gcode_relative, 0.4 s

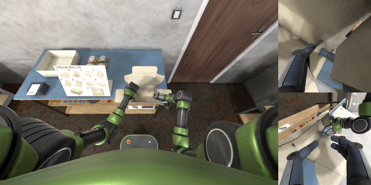R 449 -134 945, 33 83 -45, 3 47 88, 31, tips 0 -25 145, 12 24 147, -12 24 147. L 564 49 823, 45 -26 -85, -27 87 -41, 0, tips 0 -4 137, 12 -16 148, -12 -13 148. Base. Head 0 62. Camera 92 0 1696, 47 0 -88, 0 -100 0

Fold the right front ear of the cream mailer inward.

T1 G91 G1 X-32.1 Y-21.3 Z-30.6 A15.1 B23.4 C-15.8 S31.7
